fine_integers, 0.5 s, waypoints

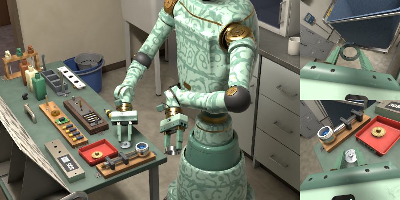R 497 69 35, 37 73 -58, 89 -46 -1, 30. L 435 367 147, 45 69 -57, 34 -72 -61, 57. Base. Camera 1173 1668 1220, -39 -77 -50, -88 46 -3
49681,6870,3461,-20772,-12502,-10644,3043,43460,36658,14719,-22670,-1889,-7294,5718,0,0,0

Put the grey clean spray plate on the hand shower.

49678,6948,2530,-20775,-12501,-10659,3043,43456,36647,14735,-22665,-1889,-7297,4790,3,11,0
